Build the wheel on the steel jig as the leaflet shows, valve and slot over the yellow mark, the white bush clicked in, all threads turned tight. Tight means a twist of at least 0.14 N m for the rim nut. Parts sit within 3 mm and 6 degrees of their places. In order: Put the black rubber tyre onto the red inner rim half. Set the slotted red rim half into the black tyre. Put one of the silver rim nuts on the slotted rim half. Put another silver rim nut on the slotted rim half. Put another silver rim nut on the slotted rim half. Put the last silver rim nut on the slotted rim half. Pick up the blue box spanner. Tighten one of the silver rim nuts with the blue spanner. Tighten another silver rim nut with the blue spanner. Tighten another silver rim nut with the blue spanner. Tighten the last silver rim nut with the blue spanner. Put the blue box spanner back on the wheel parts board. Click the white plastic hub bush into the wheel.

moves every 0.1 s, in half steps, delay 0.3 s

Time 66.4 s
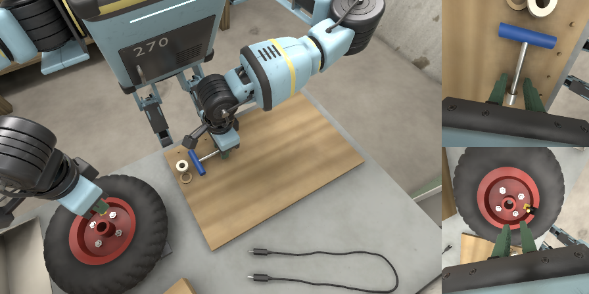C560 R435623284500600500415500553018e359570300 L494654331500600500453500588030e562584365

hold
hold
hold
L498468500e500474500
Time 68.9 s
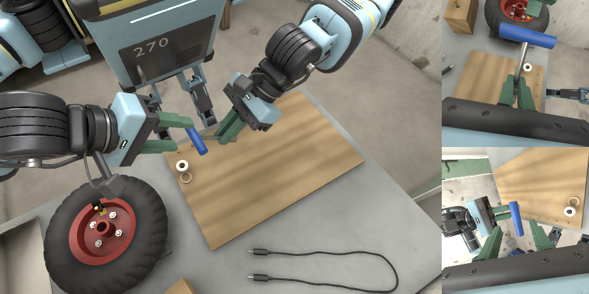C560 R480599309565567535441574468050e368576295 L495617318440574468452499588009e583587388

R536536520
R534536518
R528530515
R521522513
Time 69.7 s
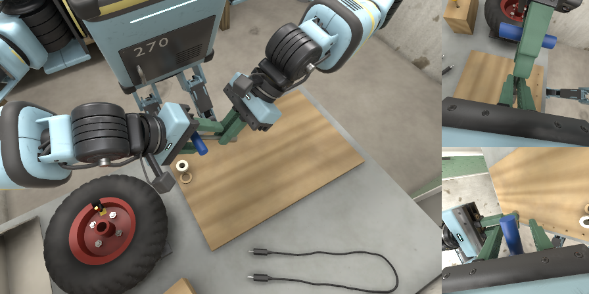C560 R492612315565567536441574469050e379580290 L495617318440574468452499588009e583587388

R500500500500500500460
R500500500500500500460
R500500500500500500466
hold
hold
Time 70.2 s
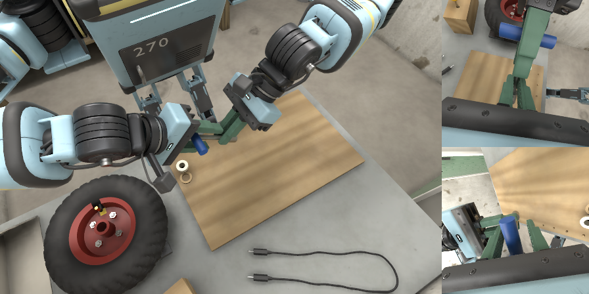C560 R492612315565567536441574469027e379581290 L495617318440574468452499588009e583587388

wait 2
L500500500498500500521
hold
L500500500
hold
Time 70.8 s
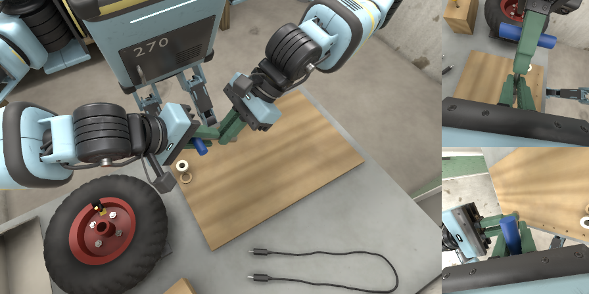C560 R492612315565567536441574469017e379581290 L495617318440574468452499588010e583587388

L507488505
L523470513
R479498489492500513500e498476502 L536456520
R441498469482500536500e491450505 L542452523
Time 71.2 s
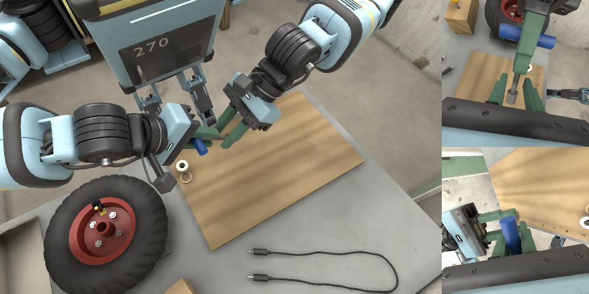C560 R492612315565567536441574469017e379581290 L495617318440573467452500588030e584586389

R415496454472500551500e487436509 L540450523
R407496449469500555500 L538452523502500500500
R417494452470488547500 L530462516
R428498459474466531500
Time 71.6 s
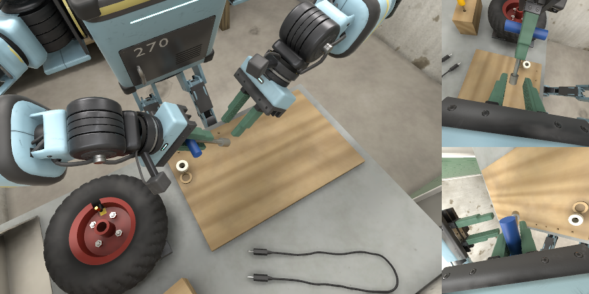C560 R484612311553580529430561463017e377572291 L503607322441573467452500588030e588582396

R442498467478444516500
R451498474483430504500e485500504 L498500500
R458500479486422500500
R464500482486420498500
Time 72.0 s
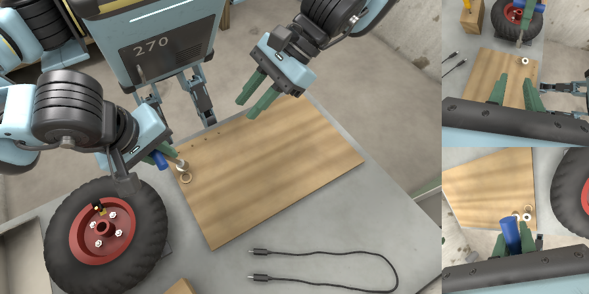C560 R467611302525595517425530441017e376567293 L508601324440573468452499588030e589580399

R464500482486420496500
R464500480486420496500
R462502479488420499500e492500503
R464502482488420499500
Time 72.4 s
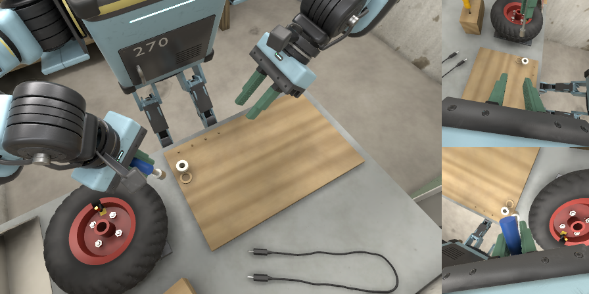C560 R458611297515597519470523407017e373569293 L507601325440573468452499588030e589580399

R466500482486420496500
R464500480486420496500
R462500477486420498500
R464500480488420499500e481500508
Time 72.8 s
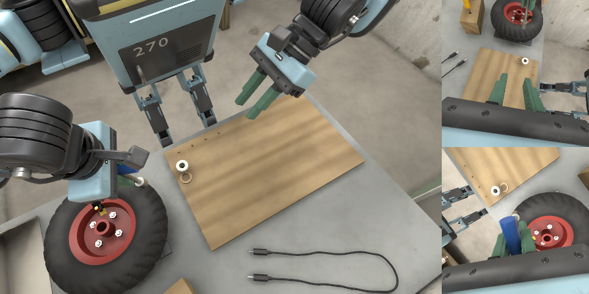C560 R450611293507598517528515405017e371570294 L507601324440573468452499588030e589580399

R466500480488420499500
R466500478486420496500
R468504478486420496500
R472508481486420496500
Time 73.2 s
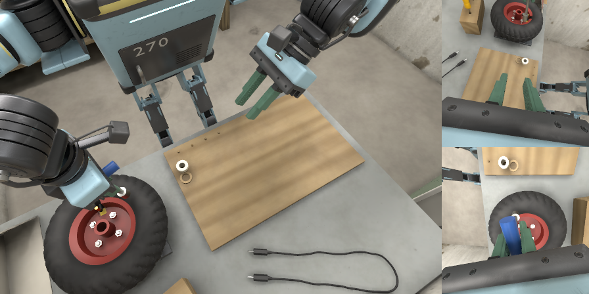C560 R442611289500599511577507437017e367571296 L507601324440573468452499588030e589580399

R478516485490438499500
R485526490496470500500
R493536495498492500500e491508505
R498544498e494510503
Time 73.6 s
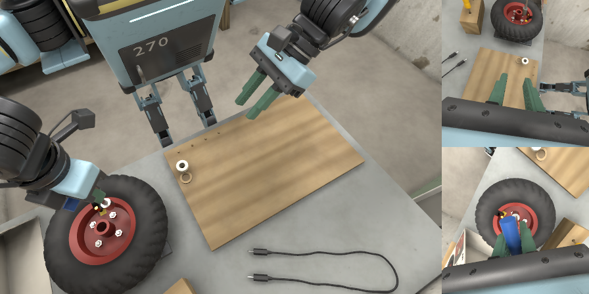C560 R436613284499600501599501489017e362574298 L507601324440573468452499588030e589580399

R500536500500500500500e496510502
hold
hold
R500498500
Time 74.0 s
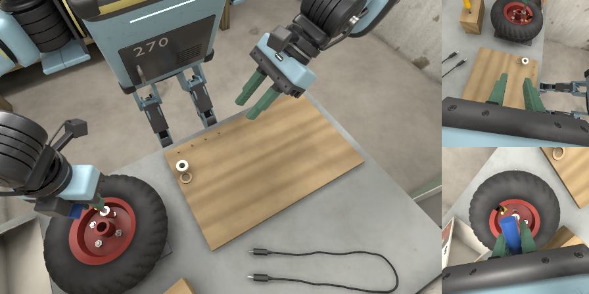C560 R435621283499600500600501497017e360577299 L507601324440573468452499588030e589580399

hold
R500500502
R500500502502502500500
R500502502502504500500
hold
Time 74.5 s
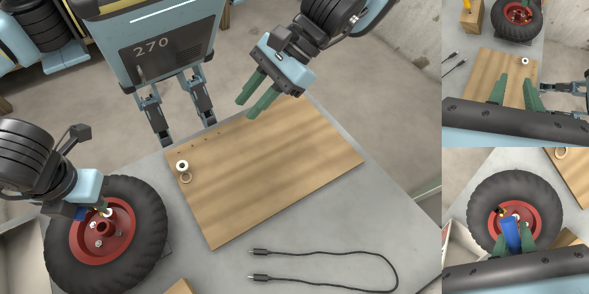C560 R435622283499600500600501497017e360577299 L507601324440573468452499588030e589580399

R500504500
R500506500
R500506500
R500504500
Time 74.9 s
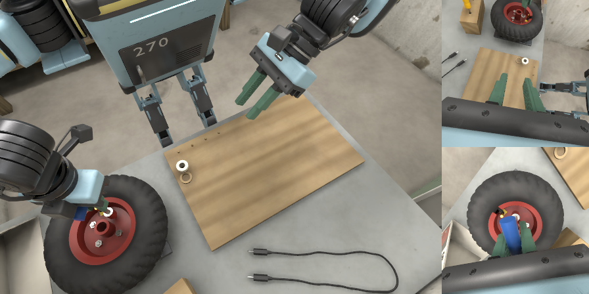C560 R435622284499600501600501495017e360577299 L507601324440573468452499588030e589580399

R500504500
R500506500
hold
R500502500
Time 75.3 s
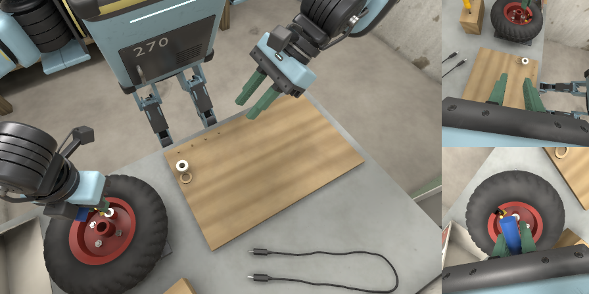C560 R434624284499600501600501495017e360578299 L507601324440573468452499588030e589580399

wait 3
R502502500
R502504500500506500500
R500504500500544500500
R500502500500586500500
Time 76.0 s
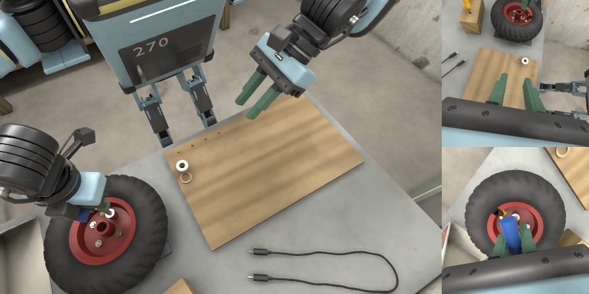C560 R434625284499600501600501495017e360578299 L507601324440573468452499588030e589580399

R500500500500606500500e498496502
R500500500500608500500
R500500500500608500500
R500500500500608500500e496496502
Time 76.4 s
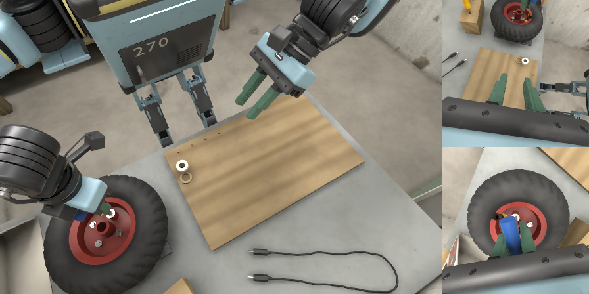C560 R434625284499600501589501455017e360578299 L507601325440573468452499588030e589580399

R500500500500608500500
R500498500500610500500
R500498502500610500500
R500498500500610498500e498496502
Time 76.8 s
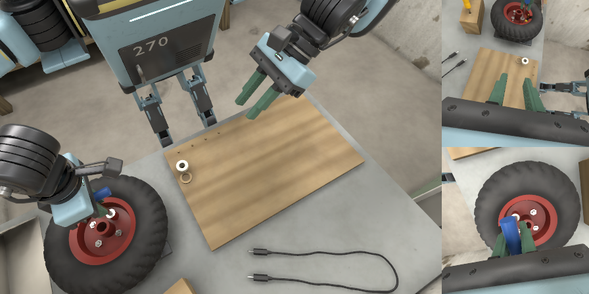C560 R434625284499600501530501404017e360577299 L507601324440573468452499588030e589580399

R500500500500608498500
R502498500500608500500
R502498500500608500500e500494500
R502500500500608500500
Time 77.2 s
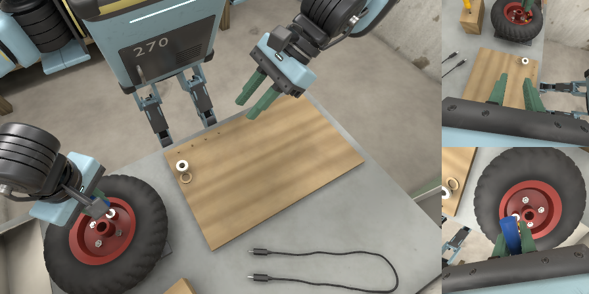C560 R434625284500600500451500413017e359577299 L507601324440573468452499588030e589581399

R502500500500610498500
R500500500500610498500e502496500
R500500500500608498500
R500500500500608500500
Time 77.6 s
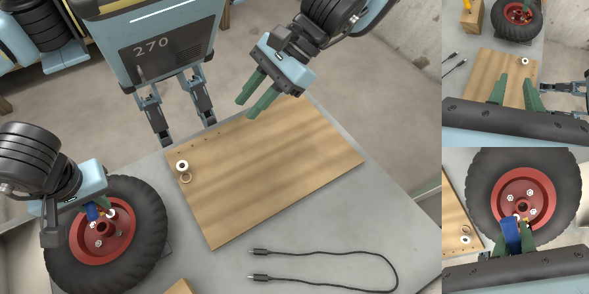C560 R435625284499600499403499475017e360577299 L507601325440573468452499588030e589580399

R502500500502608500500
R502498500502610500500e502496498
R500498500500610500500
R500498500500600498500
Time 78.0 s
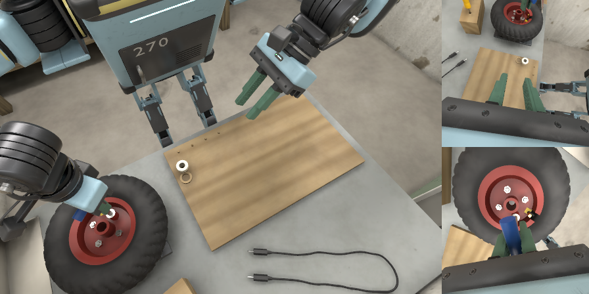C560 R435625284498600499415499552017e360576299 L507601325440573468452499588030e589580399

R500498500500564498500
R502500500500524500500
hold
hold
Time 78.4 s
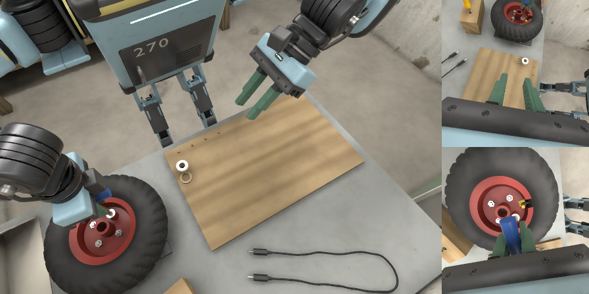C560 R435625284499600500473499596017e360576299 L507601324440573468452499588030e589580399

R500500500500500498540
R500500500500500498540
R500500502500500500540
R500500502500500500527e498492502
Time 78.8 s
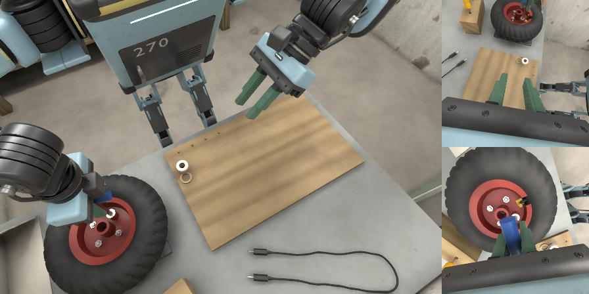C560 R435625284498600500477499597017e360576299 L507601324440573468452499588030e589581399

R500500500
hold
R500502500500492500532
R500500500500452500500
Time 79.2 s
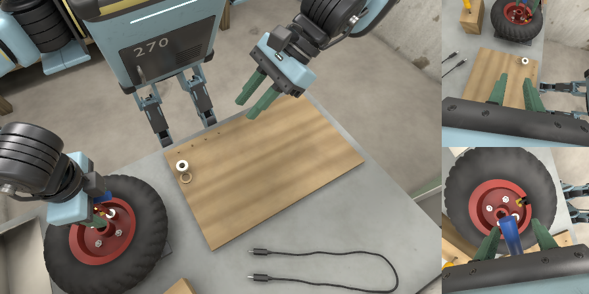C560 R435625284498600500477500597064e360575299 L507601325440573468452499588030e589580399

R500500500500410500500
R500500500500388500500 L500500500
R498502500500384500500e498498502
R498502498500384500500
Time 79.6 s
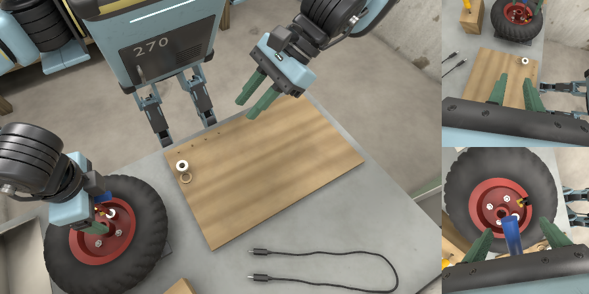C560 R435625284498600500455499589096e360576299 L507601324440573468452499588030e589580399

R500500500500384500500
R500502500500384500500
R500500500500382500500
R500500500500384500500e500498500
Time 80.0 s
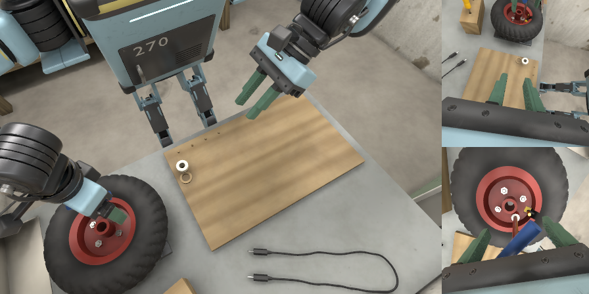C560 R435626284499600500403499524096e360576299 L507601325440573468452499588030e589580399

R500498500500384500500
R500498500500384500500
R500500500500384500500
R500502500500384500500e500498500
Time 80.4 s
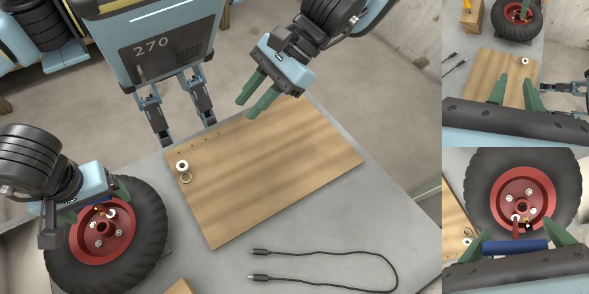C560 R435626284499600500419499442096e360577299 L507601324440573468452499588030e589580399

R500500500498382500500
R500500500498382500500
R500500500500384500500
R500500500500384500500e500498500
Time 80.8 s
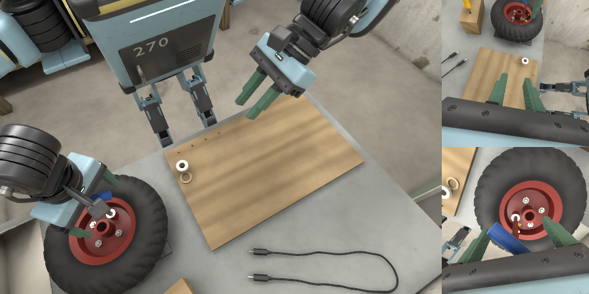C560 R435626284499600501492500400096e360577299 L507601324440573468452499588030e589580399

R500500500500384500500
R500500500498384500500
R500500500498384500500
R500500500500384500500e500496500
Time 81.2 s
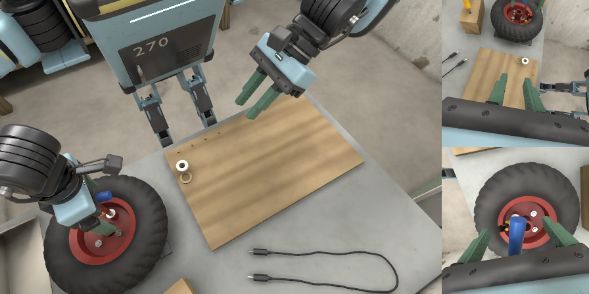C560 R435626284499600501571501429096e360578299 L507601324440573468452499588030e589580399

R500500500500384500500
R500500500498384500500
R500502500500384500500
R500498498500384500500
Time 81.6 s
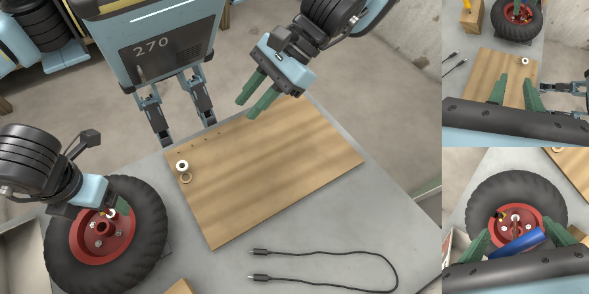C560 R435626284499600501600501507096e360578299 L507601324440573468452499588030e589580399

R500500500500390500460e500496500
R500500500498432500460
R500500500500474500460
R500500500500496500460
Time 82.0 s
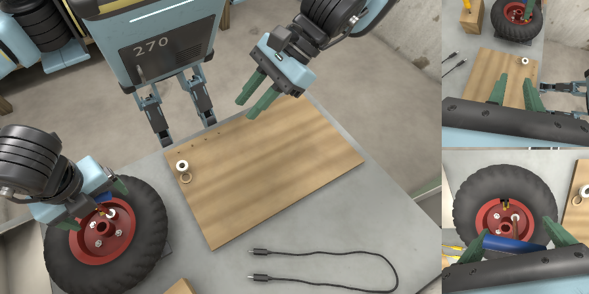C560 R435626284499600501560500580096e360579298 L507601324440573468452499588030e589580399

R500500500500502500460
R500500500500502500460
R500500500500500500468
hold
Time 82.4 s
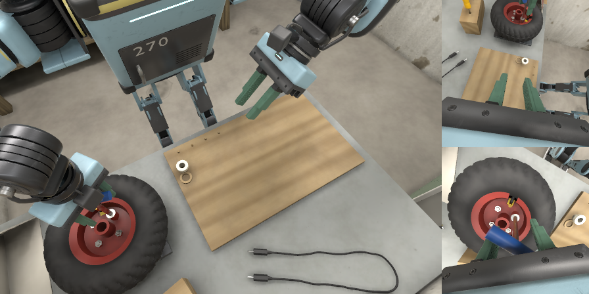C560 R435626284499600500542500591039e360578299 L507601324440573468452499588030e589580399

R500500500500508500500
R500500500500548500500
R500500500500592500500
R500500500500612500500
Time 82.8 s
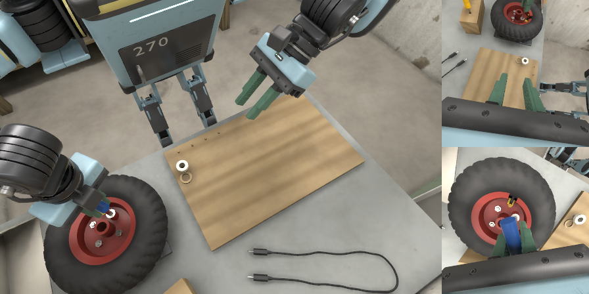C560 R435626284499600500542500591017e360578299 L507601324440573468452499588030e589580399

R500500500500616500500e496494502
R500500500500618500500
R500500500500618500500
R500500500500616500500
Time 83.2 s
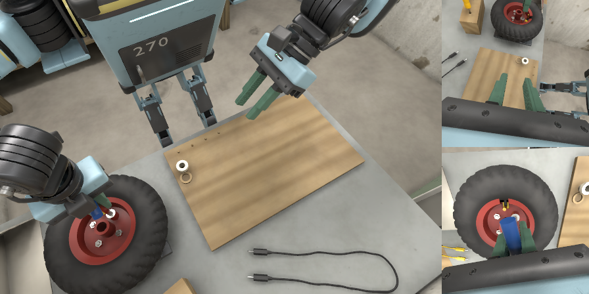C560 R435626284499600500589501546017e360578299 L507601324440573468452499588030e589580399

R500500500500616500500e502492500
R500500500500616500500
R500500500500616500500
R500500500502616500500
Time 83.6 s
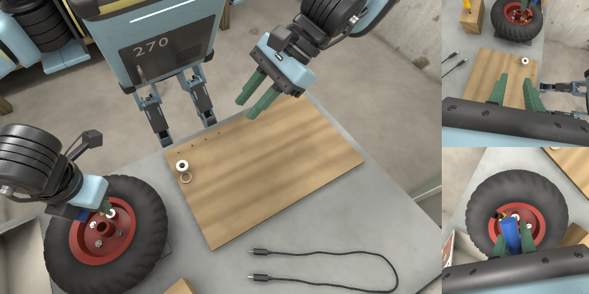C560 R435626284499600500592501462017e360578299 L507601324440573468452499588030e589580399

R500500500502616498500e502496500
R500500500500618500500
R502500502500618500500
R502500500500618500500
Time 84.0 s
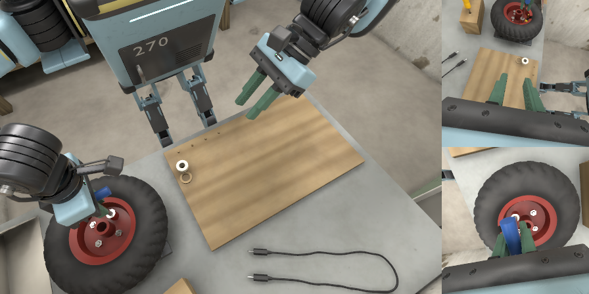C560 R435626284499600500531501405017e360577299 L507601324440573468452499588030e589580399

R500500500500616498500e498496502
R500500500500616498500
R500500500500616500500
R500500500502616500500e500496500
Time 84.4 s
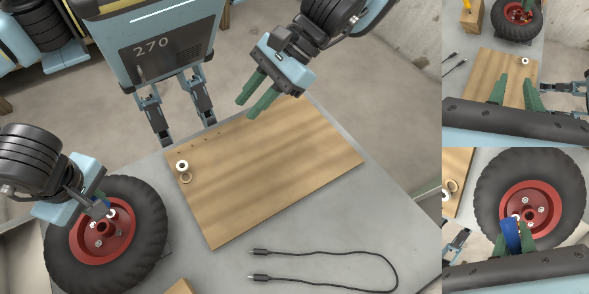C560 R435626284499600500447499415017e360577299 L507601324440573468452499588030e589580399

R500500500502616500500
R500500500500618500500
R500500500500618500500e502492500
R500500500500616500500
